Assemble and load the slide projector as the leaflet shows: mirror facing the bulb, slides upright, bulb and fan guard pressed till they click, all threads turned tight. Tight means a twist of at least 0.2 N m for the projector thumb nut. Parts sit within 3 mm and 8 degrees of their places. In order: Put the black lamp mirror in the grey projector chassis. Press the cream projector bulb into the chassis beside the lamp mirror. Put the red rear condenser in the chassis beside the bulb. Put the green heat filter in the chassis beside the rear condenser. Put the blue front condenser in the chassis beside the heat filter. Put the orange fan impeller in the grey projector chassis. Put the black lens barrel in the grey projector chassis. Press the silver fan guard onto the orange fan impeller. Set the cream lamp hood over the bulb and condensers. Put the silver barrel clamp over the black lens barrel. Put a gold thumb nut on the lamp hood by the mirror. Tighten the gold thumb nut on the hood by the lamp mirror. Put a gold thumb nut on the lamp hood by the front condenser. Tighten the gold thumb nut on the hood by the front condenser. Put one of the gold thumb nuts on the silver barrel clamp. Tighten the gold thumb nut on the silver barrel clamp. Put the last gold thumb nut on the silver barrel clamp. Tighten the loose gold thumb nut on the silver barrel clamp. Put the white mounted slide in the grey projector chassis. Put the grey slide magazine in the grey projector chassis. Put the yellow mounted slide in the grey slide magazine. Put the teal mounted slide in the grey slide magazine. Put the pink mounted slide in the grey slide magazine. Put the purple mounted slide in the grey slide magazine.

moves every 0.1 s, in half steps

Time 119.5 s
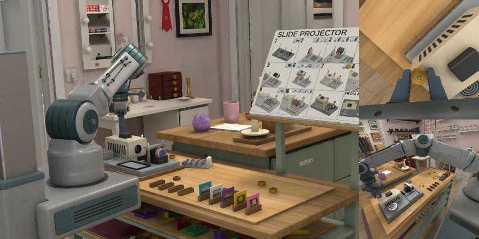C510 R444597764501600500496500400025e462521679

R499498502500626500500e484486500
R499498502500626500500
R500500500500496500500
R501500498500444500500
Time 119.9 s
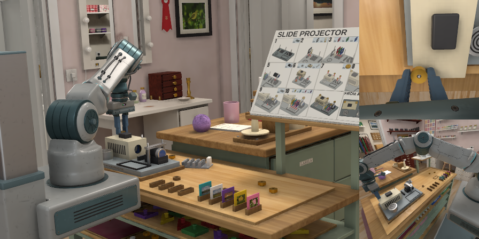C510 R443597764501600500440501420025e460519679

hold
hold
hold
R501500498500546500500
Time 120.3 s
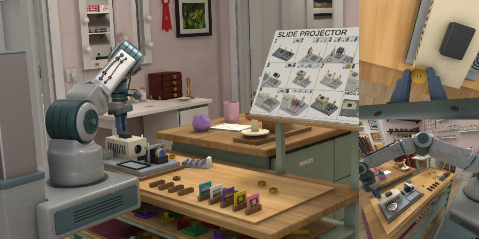C510 R443597764501600500456501410025e460519679

R504498498500586500500
R504498498500584500500e490490499
R503498497498560499500
R501498498498546499500
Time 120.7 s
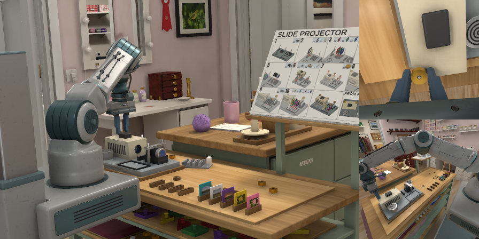C510 R444597764501600500418501443025e458518679

R500498500500542500500
R500500500500540500500
R500502497500540500500e455472501
R501504498498542499500e418464504
